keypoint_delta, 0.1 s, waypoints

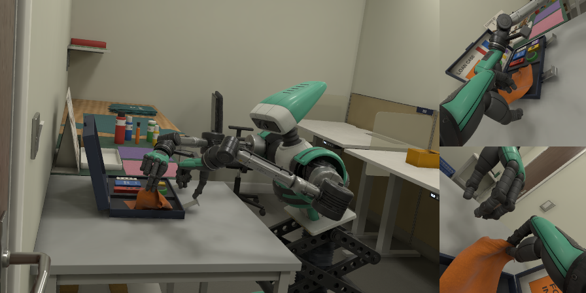R -161 434 1451, -24 84 -49, 7 -49 -87, 0, tips 15 36 125, 24 47 125, 7 48 126, -10 43 56, -22 42 51. L -44 424 1444, -19 96 19, 69 27 -67, 44, tips 15 -17 124, 24 -76 125, 6 -76 125, -10 -40 66, -22 -39 59. Base. Camera 541, 2 19 98, 99 -12 0

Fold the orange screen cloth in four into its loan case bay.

R500499499500502502500503502t502517494i498493497m499493496r501500500l500500500 L493501489513500508503498509t500499500i500500500m500499500r500500500l501500499 B500500500
